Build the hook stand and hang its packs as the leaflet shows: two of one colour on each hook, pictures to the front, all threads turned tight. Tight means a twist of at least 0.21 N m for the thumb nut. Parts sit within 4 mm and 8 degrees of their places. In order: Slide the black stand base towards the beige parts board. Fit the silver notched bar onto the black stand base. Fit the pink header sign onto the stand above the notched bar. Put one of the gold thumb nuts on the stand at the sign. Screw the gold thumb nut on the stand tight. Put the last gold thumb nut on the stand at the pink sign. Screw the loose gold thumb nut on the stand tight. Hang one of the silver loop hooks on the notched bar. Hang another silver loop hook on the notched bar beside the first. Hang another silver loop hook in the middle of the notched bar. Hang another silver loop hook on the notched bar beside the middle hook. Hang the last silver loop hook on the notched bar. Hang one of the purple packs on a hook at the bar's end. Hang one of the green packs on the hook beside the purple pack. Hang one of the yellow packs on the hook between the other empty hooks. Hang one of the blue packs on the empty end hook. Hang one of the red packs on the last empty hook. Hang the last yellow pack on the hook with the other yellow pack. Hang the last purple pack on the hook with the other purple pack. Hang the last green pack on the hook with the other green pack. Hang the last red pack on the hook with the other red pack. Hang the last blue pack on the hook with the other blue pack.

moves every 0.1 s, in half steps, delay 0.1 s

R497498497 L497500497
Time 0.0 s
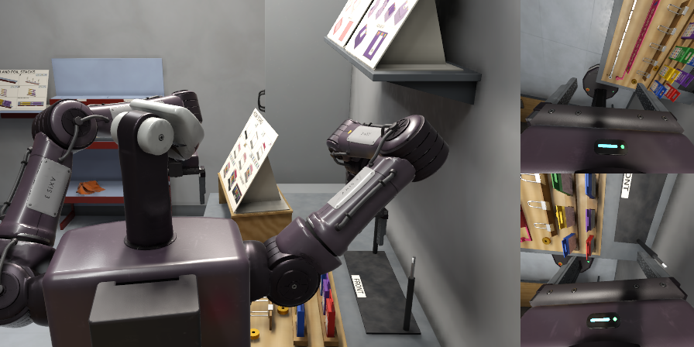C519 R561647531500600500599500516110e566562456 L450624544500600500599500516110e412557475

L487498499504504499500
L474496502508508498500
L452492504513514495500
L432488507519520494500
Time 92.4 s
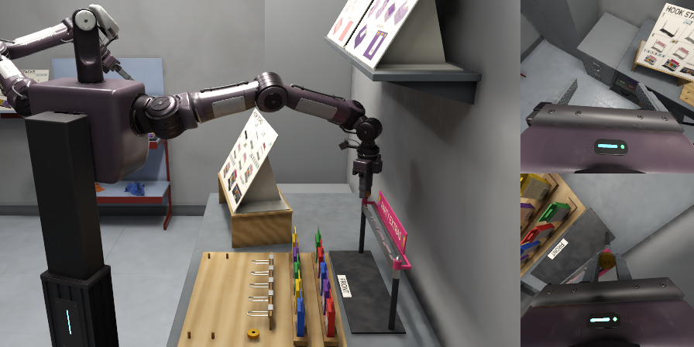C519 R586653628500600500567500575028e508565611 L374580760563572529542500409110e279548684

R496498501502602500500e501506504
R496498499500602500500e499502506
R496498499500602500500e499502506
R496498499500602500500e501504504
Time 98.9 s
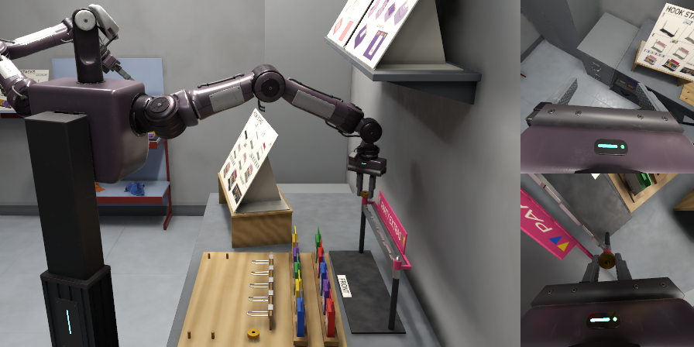C519 R587654628500600500425500567028e506559612 L374581760563572529542500409110e279548684

R494498499502602500500
R494498499502602500500
R494498499500602500500
R494498499500600502500
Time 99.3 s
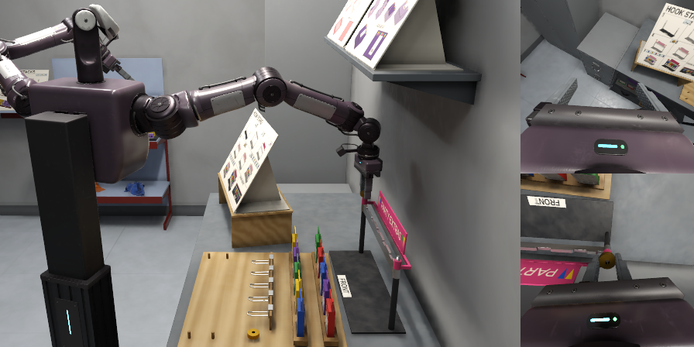C519 R587654628501600500495500600028e507562610 L374580760563572529542500409110e279548684

R494498499502600502500
R494498499502602500500
R494498499500602500500e501508506
R494498501500602500500e500504508
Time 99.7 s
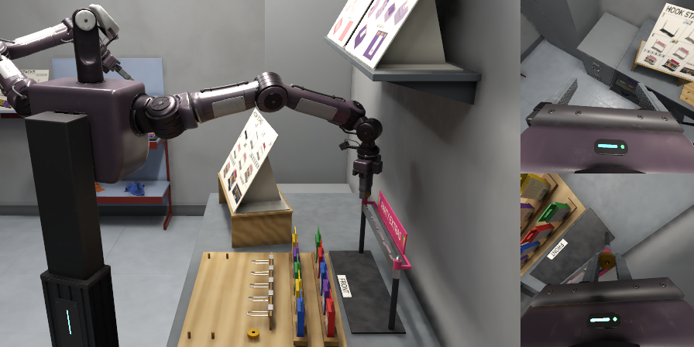C519 R586654628500600500566500575028e508565610 L374581760563572529542500409110e279548684

R494498501500602500500e500504508
R494498501502602502500e499504506
R494498501502602500500
R496498499500602500500e501504504
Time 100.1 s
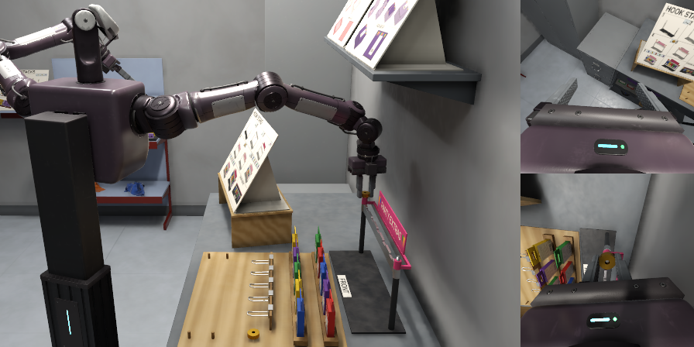C519 R586654628500600500600500506028e508565611 L374581760563572529542500409110e279548684

R496498499500594502509
R496498499500558500500e499502506
R496498501502520500500
hold
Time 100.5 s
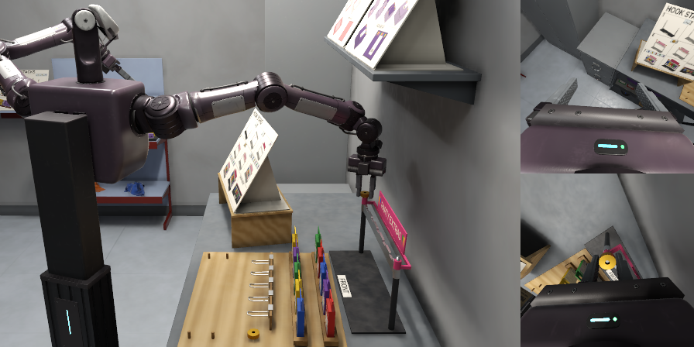C519 R586654628500600500588500453037e508565611 L374581760563572529542500409110e279548684

R495496497500492500500
R495496497500456500500
R498496498500418500500
R498498498500400498500
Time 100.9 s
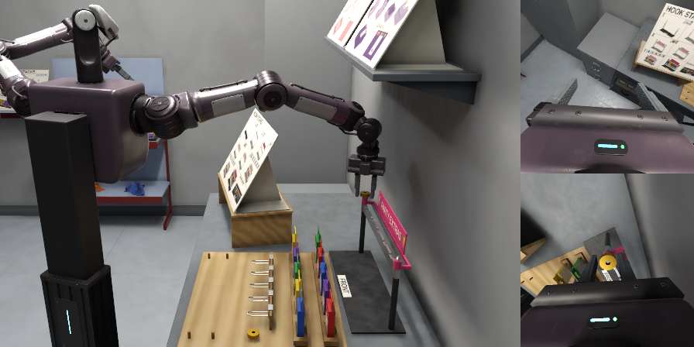C519 R586654628500600500596500474037e508564611 L374581760563572529542500409110e279548684

R495498497500398498500
R495496497500398500500
R496496499500398500500
R496498499500398500500
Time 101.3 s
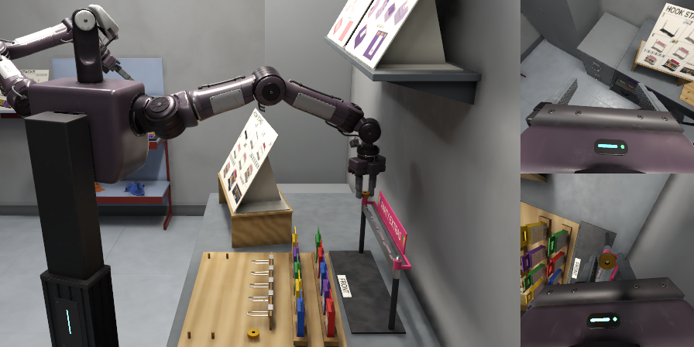C519 R586654628500600500587500550037e507561611 L374581760563572529542500409110e279548684

R496496499500398500500
R496496499502398500500
R496498499502400500500
R497498497500400498500
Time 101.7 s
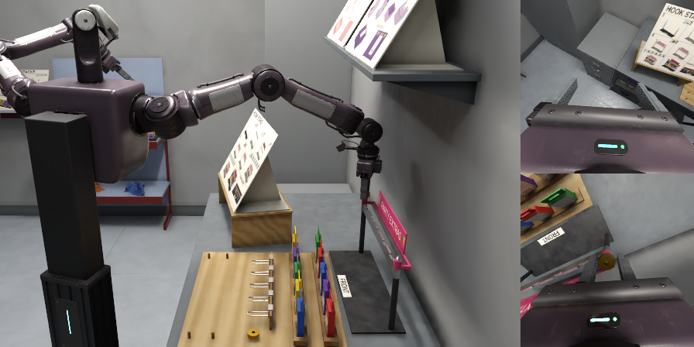C519 R586654628500600500535500594037e506559613 L374581760563572529542500409110e280548684

R497496497500398498500
R496498499500398500500
R496498499500400500500
R498496498502400500500
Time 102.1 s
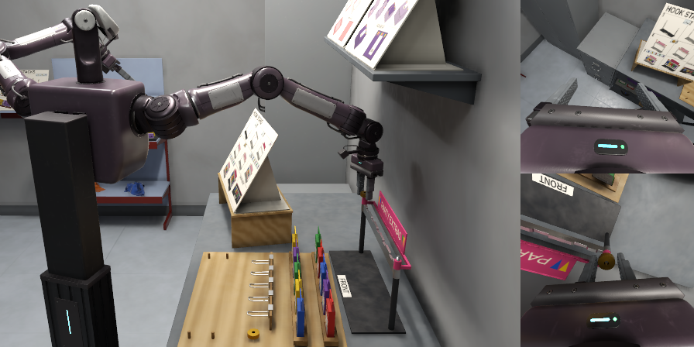C519 R586654628500600500451500587037e506559615 L374581760563572529542500409110e280548684

R498496498502398500500
R495498497500398500500
R496498499500398500500
R496498499500398500500e504516501
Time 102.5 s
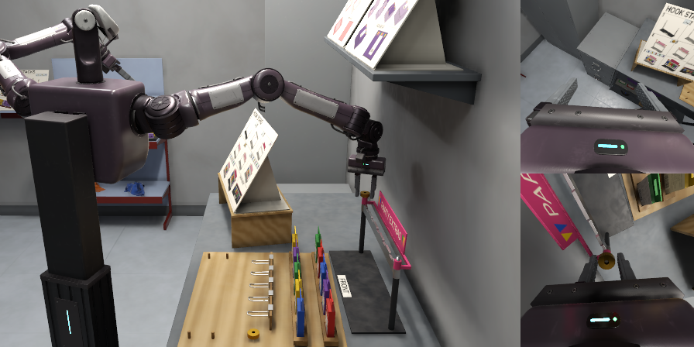C519 R586654628500600500407500536037e506562616 L374581760563572529542500409110e280548684

R496498499500400500500e502504500
R496496499500400500500e500500500
R496496499500398500500
R496496499500398500500e502508500
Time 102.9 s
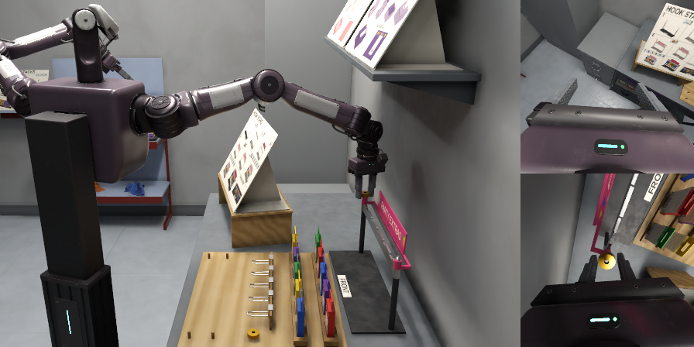C519 R586654628500600500413500451037e506563616 L374581760563572529542500409110e279548684

R497498497500398500500e500500500
R496498499502398500500e500500500
R496498499500398500500e502508500
R498496498500398500500
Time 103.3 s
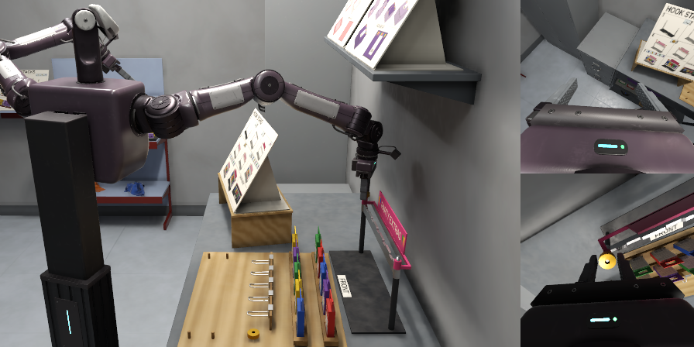C519 R586654628500600500473500404037e506563616 L374581760563572529542500409110e279548684

R496498499500404500500
R495498497500442500500
R496498499500480500500
hold
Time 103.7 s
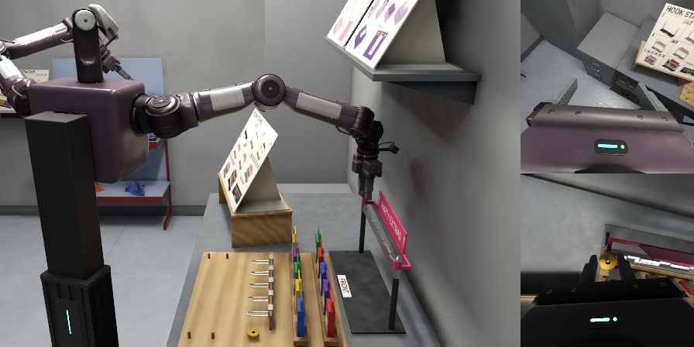C519 R586654628500600500528500404037e507567616 L374581760563572529542500409110e279548684

R496496499500502500463
hold
hold
hold
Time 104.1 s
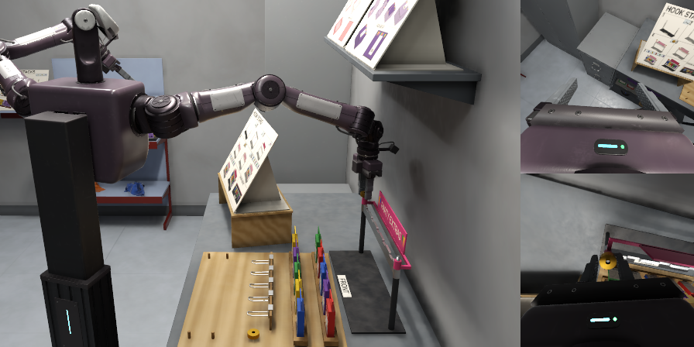C519 R586654628500600500528500404028e507567616 L374581760563572529542500409110e279548684

hold
hold
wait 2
R496498501502542498500
R496498501502586498500
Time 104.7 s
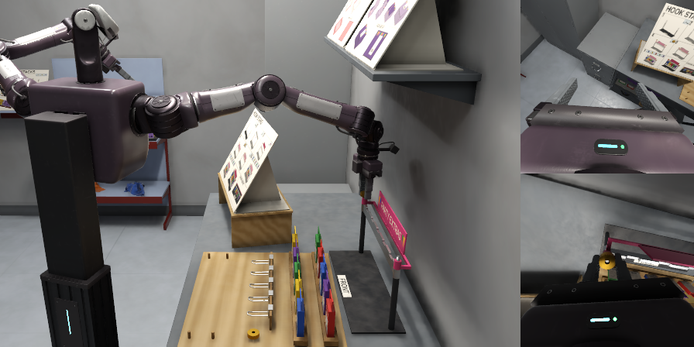C519 R586654628500600500524500403027e507567616 L374581760563572529542500409110e280548684

R496498501502600500500
R496498501502600500500
R496498499502602500500
R496498499502602500500
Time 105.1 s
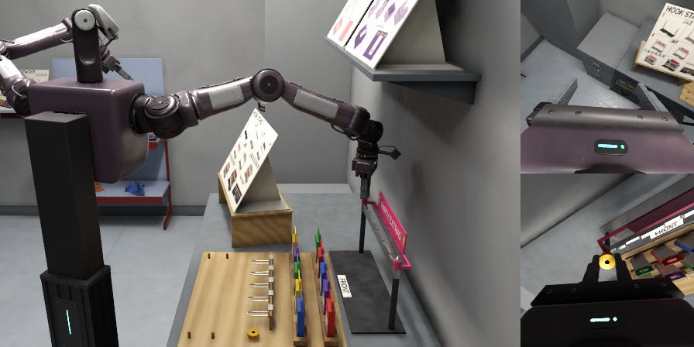C519 R586654628500600500451500413027e506562616 L374581760563572529542500409110e280548684

R496498499502602500500
R496498499502602500500
R496498499502602500500
R496498499502602500500
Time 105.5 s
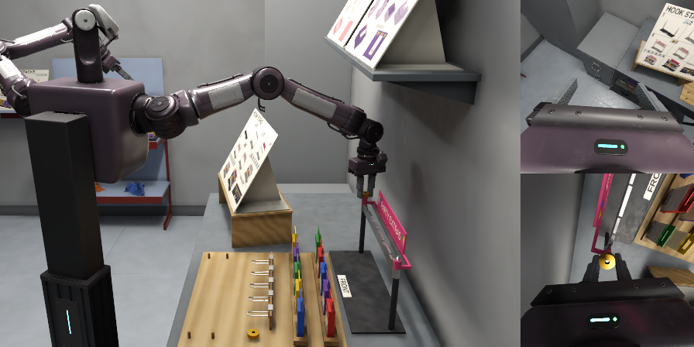C519 R586654628500600500404500472027e506559615 L374581760563572529542500409110e280548684

R496498499500602500500
R496498499500602500500
R496498499502600500500
R496498499500600500500
